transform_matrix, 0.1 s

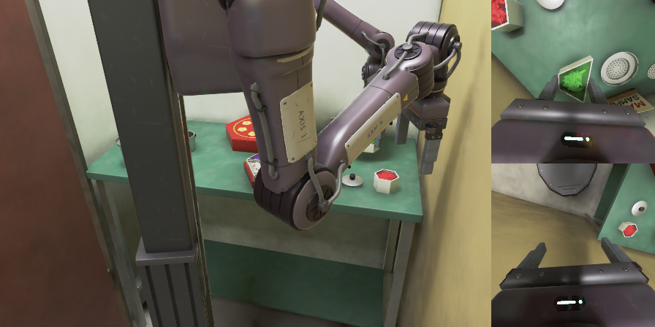R 375 24 249, 0 0 -100, 0 100 0, 110. L 437 432 66, 0 0 -100, -61 79 0, 56. Base. Camera 37 -652 642, 2 87 -50, 100 -5 -5
right matrix: -1.000 0.000 -0.002 0.375 0.000 1.000 -0.002 0.024 0.002 -0.002 -1.000 0.249; gripper: 0.110
left matrix: -0.794 -0.607 0.002 0.437 -0.607 0.794 0.001 0.432 -0.002 -0.001 -1.000 0.066; gripper: 0.056
base: 0.000 0.000 0.000

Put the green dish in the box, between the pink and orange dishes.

right matrix: -1.000 0.000 -0.001 0.375 0.000 1.000 -0.003 0.024 0.001 -0.003 -1.000 0.249
left matrix: -0.964 -0.266 0.002 0.396 -0.266 0.964 -0.001 0.426 -0.001 -0.001 -1.000 0.070; gripper: 0.052
